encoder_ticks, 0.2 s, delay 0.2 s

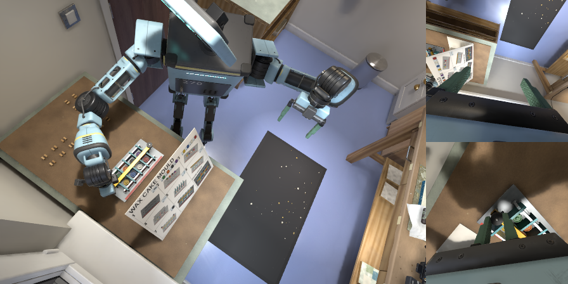R joints 86 42 -55 71 -113 100 88, 587 -366 926, 0 1 -100, -92 -40 -1, 25. L joints 126 62 -54 108 -72 116 -156, 402 325 1279, 29 -17 -94, 51 86 0, 110. Torso joints 453. Base. Camera 799 -103 1974, -40 16 -90, -1 98 18
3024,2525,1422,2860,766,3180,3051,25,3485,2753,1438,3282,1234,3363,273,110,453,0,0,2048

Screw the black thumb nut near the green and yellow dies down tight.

2988,2498,1502,2851,708,3218,3611,14,3485,2752,1438,3282,1234,3363,273,110,453,0,0,2048
